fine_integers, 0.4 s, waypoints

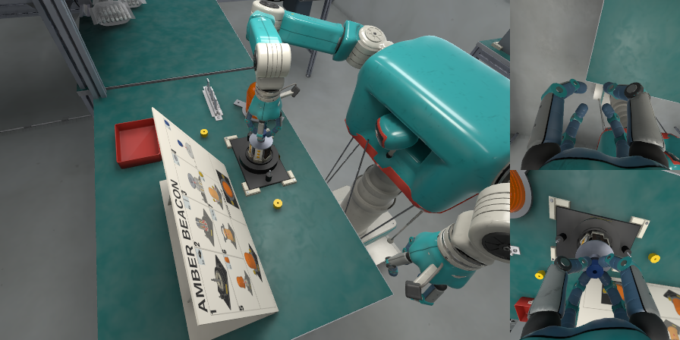R 463 -167 876, 0 0 -100, 62 78 0, 19, tips 0 -16 123, 16 0 123, 0 17 122, -17 0 122. L 400 289 931, -1 1 -100, 81 -58 -1, 36, tips 0 25 123, 25 0 123, 0 -25 123, -25 0 123. Camera 733 271 1398, -30 -51 -81, -90 42 7
46285,-16704,87594,-10318,-29654,34,1929,0,-1579,12288,1588,0,12277,0,1690,12237,-1735,0,12238,40023,28887,93125,-27855,-14340,48,3621,0,2484,12325,2475,0,12290,0,-2477,12344,-2461,0,12324

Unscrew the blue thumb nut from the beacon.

46380,-16708,87642,-12168,-28998,83,2283,0,-1831,12301,1815,0,12290,0,1902,12241,-1948,0,12245,40028,28867,93123,-27853,-14339,48,3594,0,2485,12329,2486,0,12286,0,-2469,12349,-2477,0,12332
